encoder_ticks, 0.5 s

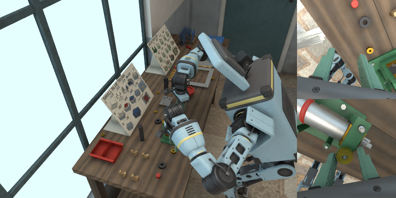R joints 145 2 -97 90 -67 85 42, 440 68 147, 0 -1 -100, 68 -73 0, 37. L joints 148 80 -87 120 108 -112 -90, 378 400 201, -1 0 -100, 72 -69 -1, 42. Torso joints 319. Base. Camera 159 1113 1083, 33 -71 -62, -93 -37 -7
3698,2069,944,3068,1281,3013,2531,37,3729,2962,1057,3417,3282,778,1020,42,319,0,0,2048

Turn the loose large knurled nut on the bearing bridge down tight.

3638,2059,1012,3052,1216,3073,1765,34,3726,2971,1055,3414,3278,780,1006,42,319,0,-1,2047
